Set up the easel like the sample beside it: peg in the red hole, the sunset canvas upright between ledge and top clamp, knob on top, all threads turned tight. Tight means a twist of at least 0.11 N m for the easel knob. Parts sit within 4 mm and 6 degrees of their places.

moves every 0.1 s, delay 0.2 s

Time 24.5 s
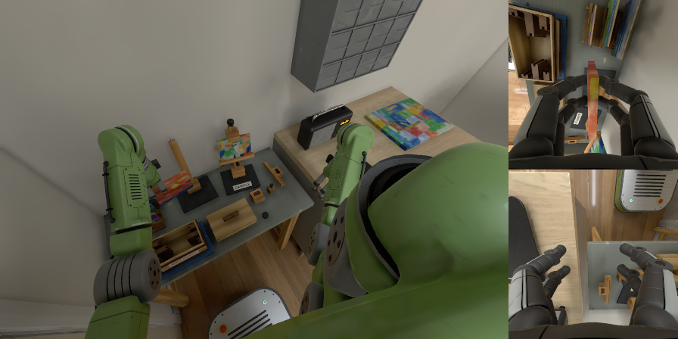C554 R567663357499600496414497450079t518453647i518547647m482547647r482453647e545618290 L410647345493599509437488577010t519512646i518486646m482487646r482512646e435609270

R444498513506501502500 L450458500500492500500
R438497501507501503500 L452459500500492501500
R436497496507501504500 L454461499500492501500
R436498494507501504500 L462468499500494500500
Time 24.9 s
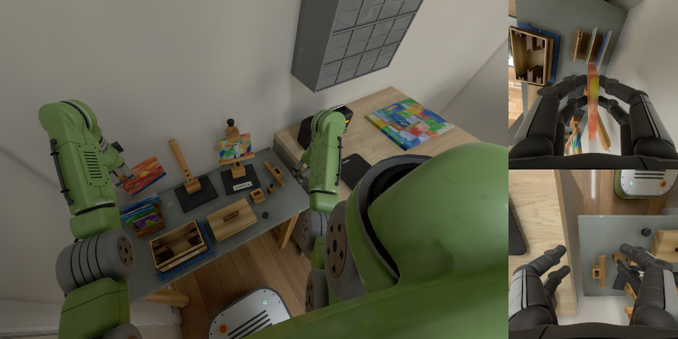C554 R547663368498600501413498450079t518453647i518547647m482547647r482453647e540622292 L390630346493599508429489569010t519512646i518486646m482487646r482512646e424595276

R437499494507501504500 L472475499501495500500
R438499495507500504500 L485486500
R438498496507500505500 L495494499
R438498496507501505500 L500498499
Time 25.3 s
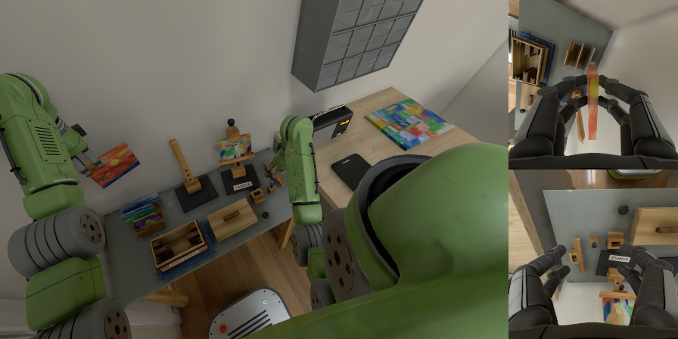C554 R521662367493599511413500451079t518453647i518547647m482547647r482453647e535627288 L376618346492599508423489563010t519512646i518486646m482487646r482512646e417585280

R438498495507501504500e487505498
R437498495507501504500e485502499
R437498495507501504500
R437498495507500504500
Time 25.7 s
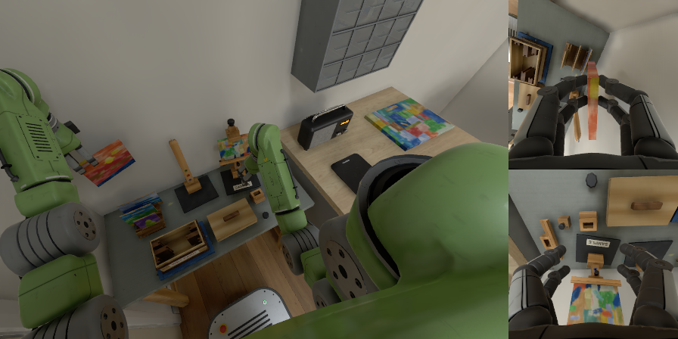C554 R495662366489597521412500452079t518453647i518547647m482547647r482453647e529629287 L375618346491599508423488563010t519512646i518486646m482487646r482512646e417585279

R438498495507500504500
R439499496507501505500
R443499496507501505500
R453498496506500504500
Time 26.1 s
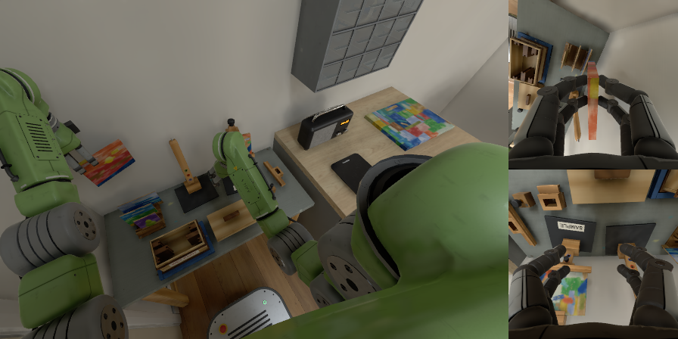C554 R468661365485594530412501453079t518453647i518547647m482547647r482453647e521630289 L375618346491599508423488563010t519512646i518486646m482487646r482512646e417585280

R465498497504500502500
R480498498503500502500
R492499499
hold
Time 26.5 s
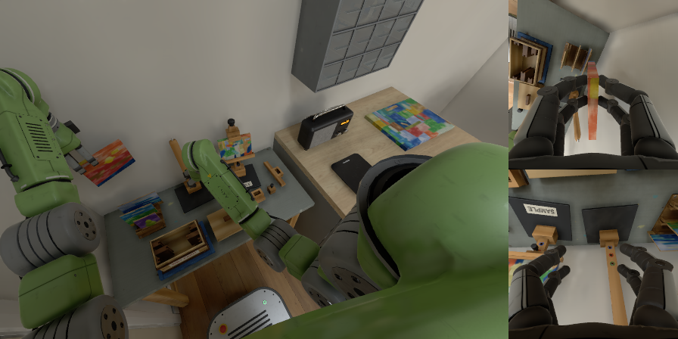C554 R450661364482591537411501454079t518453647i518547647m482547647r482453647e514629290 L375618346491599508423488563010t519512646i518486646m482487646r482512646e417585280

hold
hold
hold
hold
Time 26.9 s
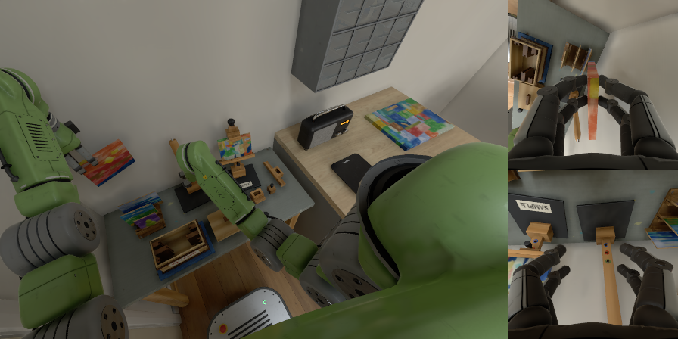C554 R449660364481591538411500454079t518453647i518547647m482547647r482453647e514629290 L375618346491599508423488563010t519512646i518486646m482487646r482512646e417585280

hold
R502499499 L502499498
R502499498 L503498498
L503498499
hold
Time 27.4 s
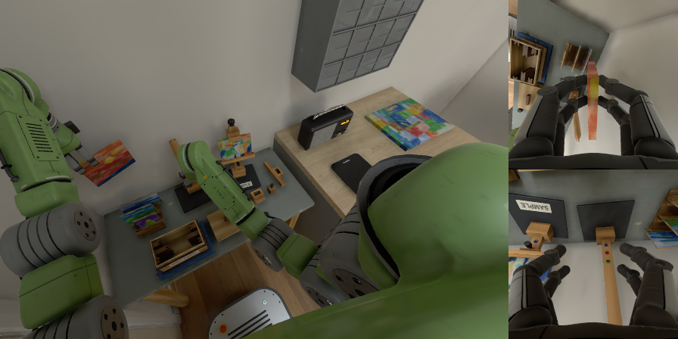C554 R449660364481591538411500454079t518453647i518547647m482547647r482453647e515629290 L375618346491599508423488563010t519512646i518486646m482487646r482512646e417585279

hold
hold
R501501499 L501501498
R501506499e499506502 L501506498e500506501
R501515499e499515502 L501515499m500531482r500472484e500514501
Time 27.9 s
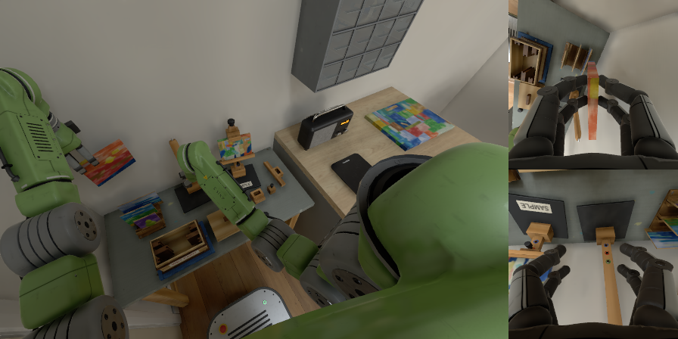C554 R449661364481591538411500454079t518453647i518547647m482547647r482453647e515629290 L375618346491599508423488563010t519512646i518486646m482487646r482512646e417585279

R501523500e499521501 L502523499e500522502
R501526500e499523501 L501526499e500525501
R501524500e499523501 L501524499e500524501
R501523499e499523501 L501522499e499523502
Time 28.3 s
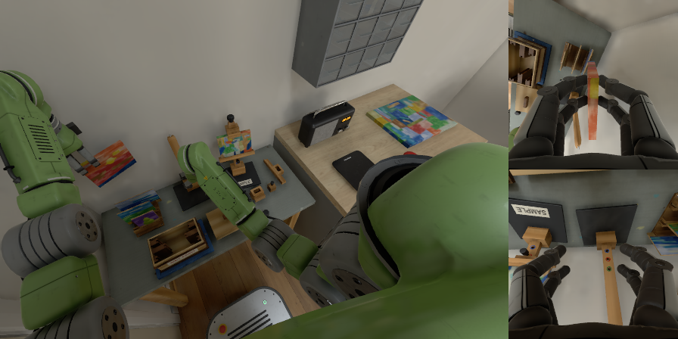C554 R449662364481591538411500454079t518453647i518547647m482547647r482453647e515629290 L376619346491599508423488563010t519512646i518486646m482487646r482512646e417586279

R501520499e499522502 L502519499e499522502
R501515499e498520502 L501515498e499518502
R501507499e497512503
L501500499
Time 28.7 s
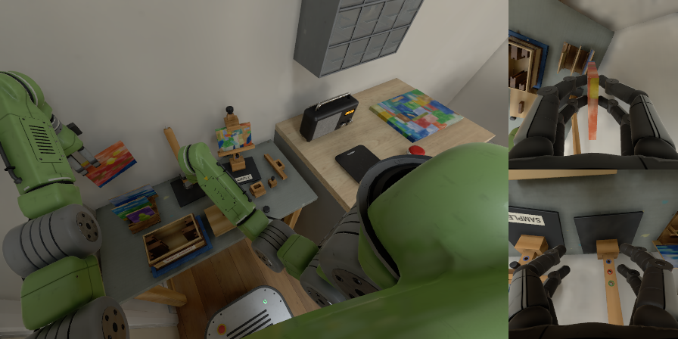C554 R449661364481591538411500454079t518453647i518547647m482547647r482453647e515629290 L376619346491599508423488563010t519512646i518486646m482487646r482512646e417586279

hold
hold
hold
R490506506
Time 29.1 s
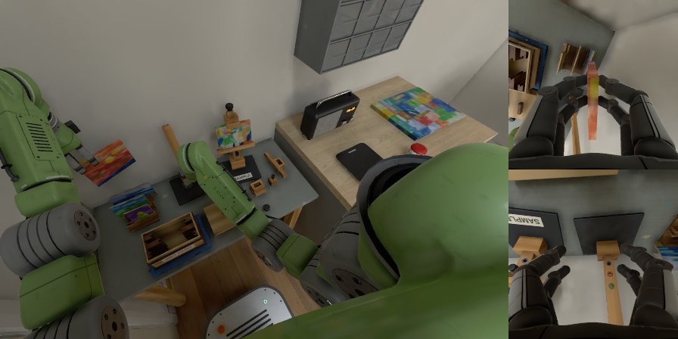C554 R449661364481591538411500454079t518453647i518547647m482547647r482453647e515629290 L375618346491599508423488563010t519512646i518486646m482487646r482512646e417585279

R479514513501498500500
R468520516503496501500
R463523516504495502500
R469519518503496503500
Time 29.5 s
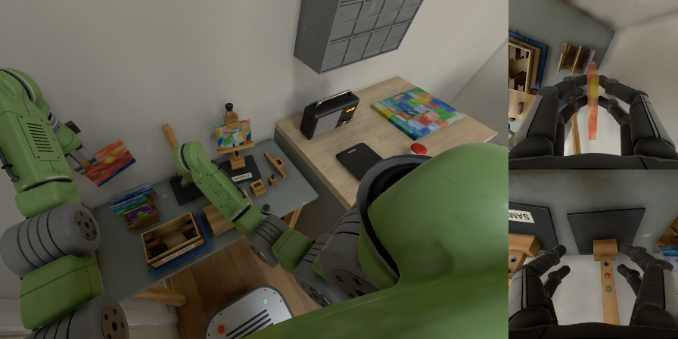C554 R441666368480590538412501452079t518452647i518547647m482547647r482453647e510628293 L375618346491599508423488563010t519512646i518486646m482487646r482512646e417585280

R480513519
R491506514
R498502506
hold
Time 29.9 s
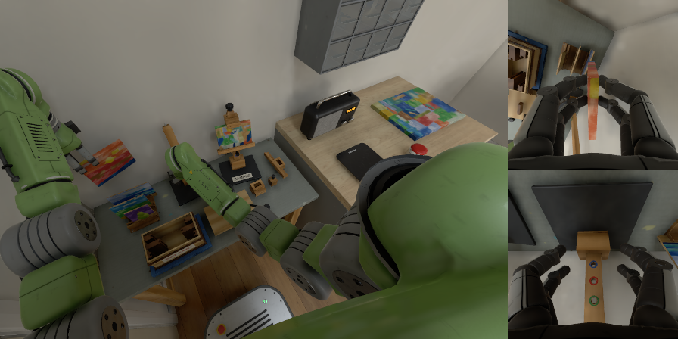C554 R432672375477589540414500449079t518452647i518547647m482547647r482453647e504625299 L376618346491599508423488563010t519512646i518486646m482487646r482512646e418585279

hold
hold
hold
R498508503
R496516507501500501500
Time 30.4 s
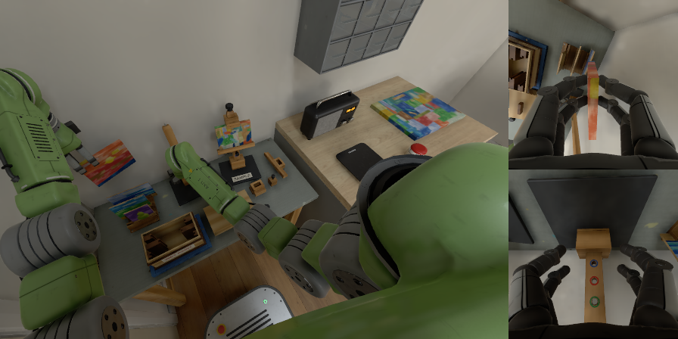C554 R432672376476589540414500449079t518452647i518547647m482547647r482453647e504625299 L376618346491599508423488563010t519512646i518486646m482487646r482512646e417585279

R495518509
R496516507
R497512505
R499509503
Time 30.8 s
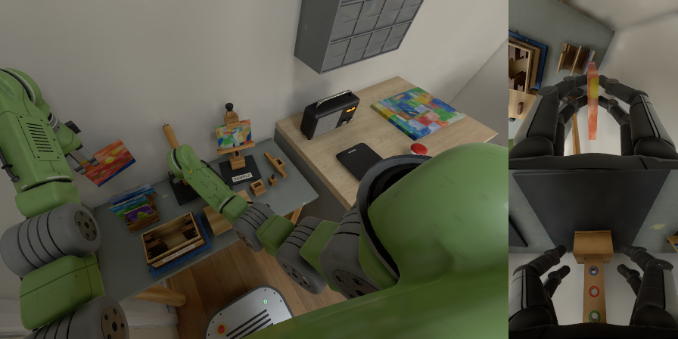C554 R430678379476588541414500449079t518452647i518547647m482547647r482453647e502624301 L376618346491599508423488563010t519512646i518486646m482487646r482512646e417585279

R500504501
R501501500
hold
hold
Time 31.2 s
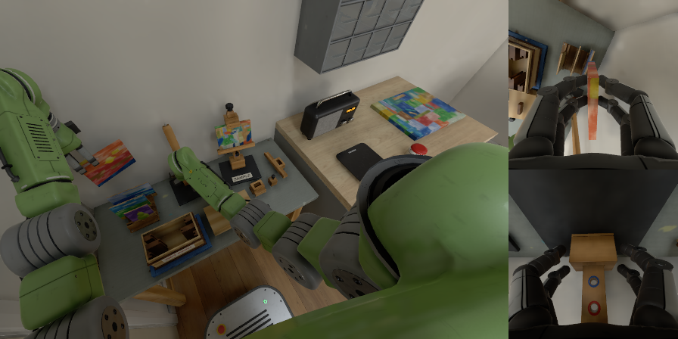C554 R429682380476588541414500449079t518452647i518547647m482547647r482453647e501624302 L376618346491599508423488563010t519512646i518486646m482487646r482512646e417585279

Rt500503500i500497500m500497500r500503500
Rt500508500i500492500m500492500r500508500
Rt500512500i500488500m500488500r500512500
Rt500510500i500489500m500489500r500510500
Rt500507499i500489499m500489499r500511499
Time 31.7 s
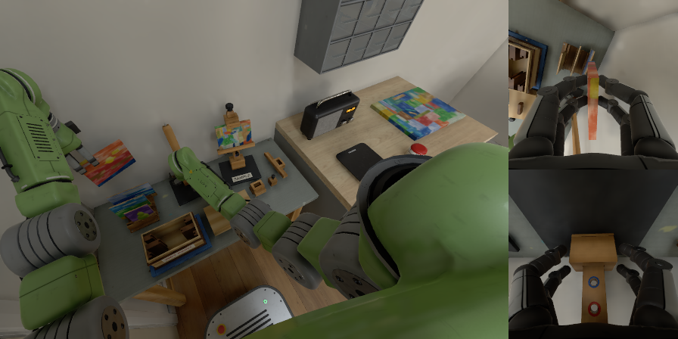C554 R429682380476588541414500449069t518458647i518543647m482543647r482458647e501624302 L376618346492599508423488563010t519512646i518486646m482487646r482512646e417585279

Rt500518496i500474494m500473494r500526494
Rt500529492i500459486m500459486r500541486
Rt500529491i500458485m500458485r500541485
R502498498t500526492i500462487m500462487r500538487
R505498492t500523494i500465489m500465489r500535489 Lt500481491i500531483r500472485
R509498484t500521495i500467491m500467491r500532491
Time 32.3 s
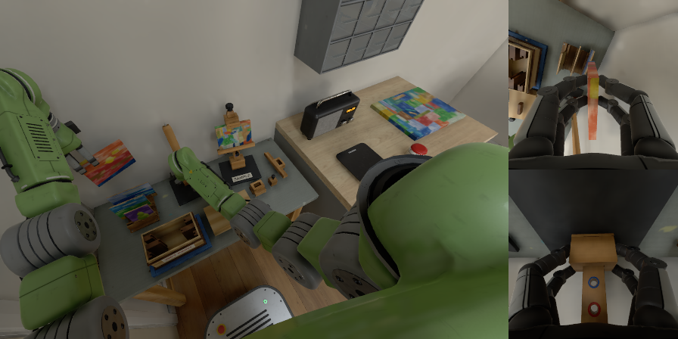C554 R429682380476588541414500449057t518464646i518537646m482537647r482464646e501624302 L376618346492599508423488563010t519512646i518486646m482487646r482512646e417585279

R512498478t500520495i500469491m500469491r500530491
R514498475i500470492m500470492r500529492
R514498475t500519496i500471492m500471492 L503497496
R514498476 Li500529483r500473485
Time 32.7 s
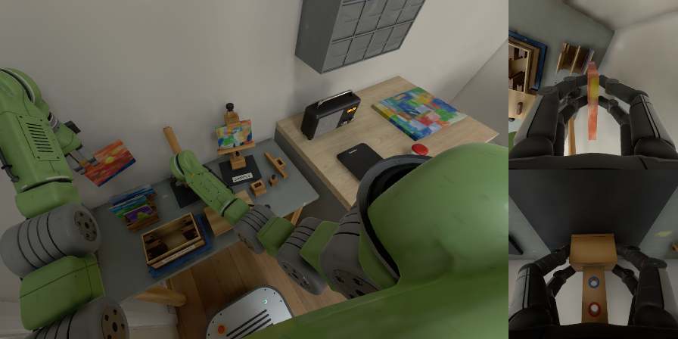C554 R432682375475588541414500449058t518463646i518537647m482537647r482463646e506628295 L376618346492599508423489563010t519512646i518486646m482487646r482512646e418585278

R512498478
R511498480
R507498485
hold
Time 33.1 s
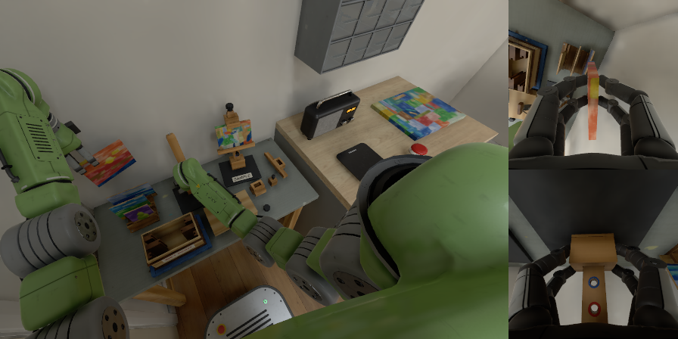C554 R436682367475588541414500449058t518463646i518537647m482537647r482463646e511632290 L376618346492599508423488563010t519512646i518486645m482487646r482513646e418585279

R503498495
hold
Rt500515497i500478495m500478495r500522495
Rt500505499i500492499m500492499r500508499
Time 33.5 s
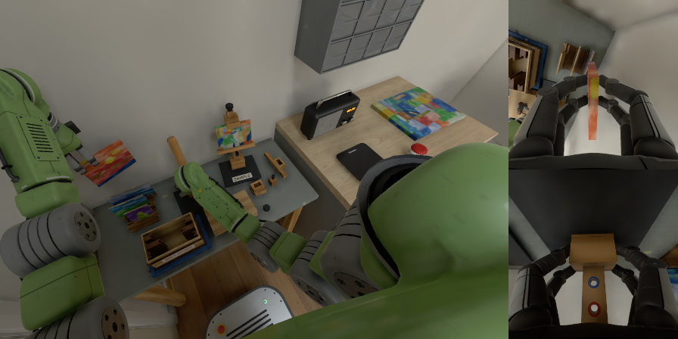C554 R437682365475588541414500449058t518463646i518537647m482537647r482463646e512632289 L376618346492599508423488563010t519512646i518486645m482487646r482513646e418585279

R502499497t500499500i500501500m500501500r500499500
Rt500499500i500501500m500501500r500499500
Rt500499500i500502500m500502500r500499500
Rt500498500i500502500m500502500r500498500
